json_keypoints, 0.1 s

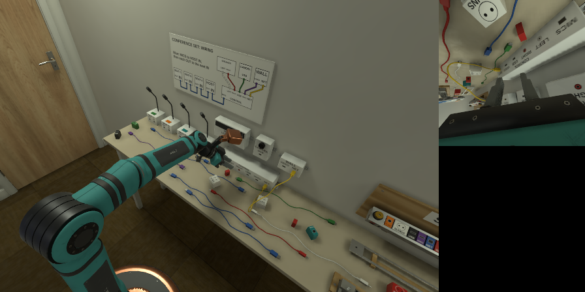R 737 117 136, 62 -40 -67, 54 84 0, 36. Base. Camera 180 -367 880, 53 54 -65, 74 -67 5
{"arm": {"points": [661.8, 165.4, 216.3, 721.5, 93.9, 135.6, 751.8, 140.8, 135.8]}, "base": [0.0, 0.0, 0.000]}

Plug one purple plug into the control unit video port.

{"arm": {"points": [638.9, 247.1, 196.9, 683.0, 165.1, 116.3, 722.0, 205.0, 116.3]}}
